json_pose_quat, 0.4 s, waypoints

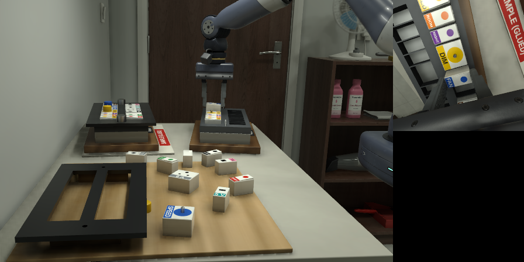R 480 -387 106, 0 1 -100, 99 -15 0, 44. Base. Camera 664 823 308, -11 -97 -23, -99 10 2
{"arm": {"position": [0.480, -0.387, 0.106], "rotation": [0.004, -0.760, -0.650, -0.001], "gripper": 0.044}, "base": [0.000, 0.000, 0.000]}

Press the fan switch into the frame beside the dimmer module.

{"arm": {"position": [0.480, -0.386, 0.081], "gripper": 0.033}}
